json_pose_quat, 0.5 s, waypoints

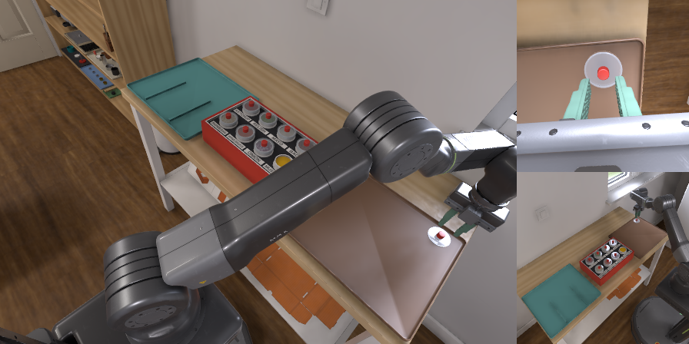R 702 -334 67, 0 0 -100, 1 -100 0, 30. Base. Camera 58 -218 689, 48 42 -77, 72 -69 7
{"arm": {"position": [0.702, -0.334, 0.067], "rotation": [0.002, -1.000, -0.003, -0.001], "gripper": 0.030}, "base": [0.000, 0.000, 0.000]}

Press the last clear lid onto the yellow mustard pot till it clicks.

{"arm": {"position": [0.703, -0.334, 0.037], "rotation": [0.001, -1.000, -0.003, -0.001]}}
